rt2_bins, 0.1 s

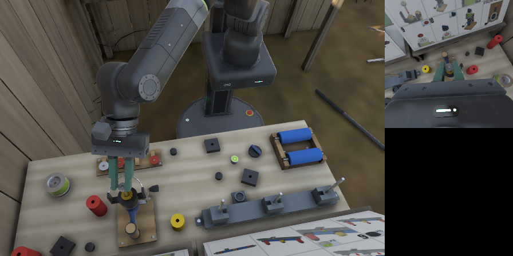R 629 -438 196, 65 -15 -74, -22 -98 0, 19. Camera 868 -321 750, -55 9 -83, 14 99 1

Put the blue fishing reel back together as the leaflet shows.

0 128 128 127 128 128 128 229
